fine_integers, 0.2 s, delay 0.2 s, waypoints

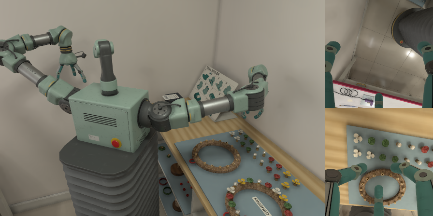R 481 -563 1028, 0 0 -100, -96 -28 0, 49, tips 0 -33 146, 28 16 147, -28 16 147. L 264 399 1198, 0 0 -100, 0 -100 0, 142, tips 0 82 147, 71 -41 147, -71 -41 147. Base. Camera -695 -488 1657, 83 30 -48, 34 -94 -1
48095,-56329,102781,-25160,18791,-8,4938,0,-3258,14640,2840,1624,14681,-2848,1622,14683,26362,39927,119775,31403,12,-18,14210,0,8201,14657,7112,-4100,14652,-7111,-4101,14653,0,0,0

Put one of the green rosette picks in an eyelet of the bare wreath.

48556,-59844,91561,-25143,18787,-13,2899,0,-2620,14637,2340,1324,14681,-2348,1322,14683,26378,39942,119762,31401,9,-5,14210,0,8201,14656,7112,-4100,14653,-7111,-4102,14653,-8,-5,0
